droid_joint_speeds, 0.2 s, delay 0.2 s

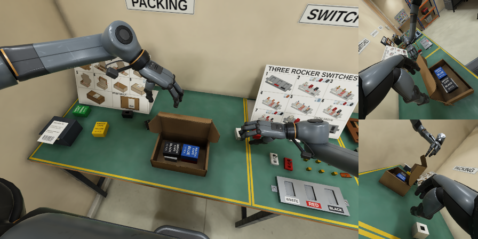R joints 41 66 -78 73 -10 59 55, 520 -203 930, 5 50 -86, 7 86 51, 33, tips 17 22 124, 26 71 124, 6 71 125, -15 72 121. L joints 67 76 -72 97 -53 60 113, 504 134 1113, 1 -2 -100, 0 100 -2, 72, tips 17 -2 124, 28 -91 125, 6 -91 125, -13 -40 67. Torso joints 765. Base. Head 10 52. Camera 124 13 1513, 61 11 -79, 17 -98 0

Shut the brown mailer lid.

[0.00, 0.01, 0.00, 0.03, -0.01, -0.02, 0.01, 0.66, 0.000, 0.000, 0.000, 0.000, 0.000, 0.000, 0.000, 0.000, 0.000, 0.000, 0.000, 0.000, 0.03, -0.03, 0.00, -0.05, -0.01, 0.05, 0.03, 0.25, 0.000, 0.000, 0.000, 0.000, 0.000, 0.000, 0.000, 0.000, 0.000, 0.000, 0.000, 0.000, 0.000, 0.000, 0.000, 0.00, 0.00, 0.00]
